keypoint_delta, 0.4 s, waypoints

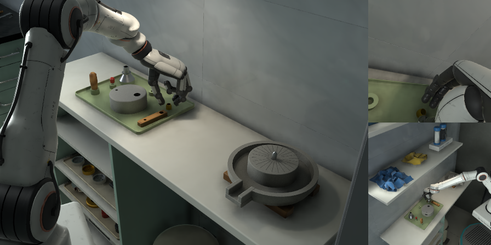R -52 686 1230, 0 100 0, 98 0 21, 25, tips 21 43 177, 33 90 178, 9 90 178, -14 57 94, -30 55 85. Camera 728, 0 53 85, 100 0 0

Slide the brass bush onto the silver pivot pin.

R499518499505499501496499500t500500500i500500500m500500500r500499500l500500499
